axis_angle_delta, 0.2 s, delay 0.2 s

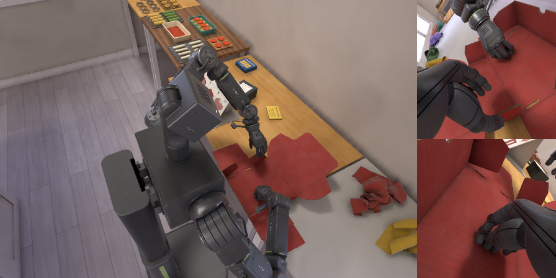R 387 -46 831, 2 6 -100, 21 98 6, 0, tips 12 51 100, 19 37 100, 3 39 101, -11 42 101, -23 43 91. L 460 126 949, 8 0 -100, 0 100 0, 42, tips 12 -12 105, 18 -66 105, 3 -66 105, -11 -67 102, -23 -69 92. Base. Camera -66 -405 1884, 30 57 -77, 89 -46 1

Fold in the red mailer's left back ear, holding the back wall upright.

right position: -0.1 -0.1 -0.6; rotation: -0.36 0.91 -0.20 0.5; thumb: 0.4 2.3 -1.9; index: -0.2 -1.3 -0.6; middle: 0.0 -0.4 -0.2; ring: 0.0 0.0 0.1; little: 0.0 0.0 0.0
left position: 0.1 0.0 -0.9; rotation: -0.72 0.61 0.33 0.2; gripper: 4.1; thumb: 0.0 0.0 0.0; index: 0.0 0.0 0.0; middle: 0.0 -0.1 0.1; ring: 0.0 0.0 0.0; little: 0.0 0.0 0.0
base: 0.0 0.0 0.0
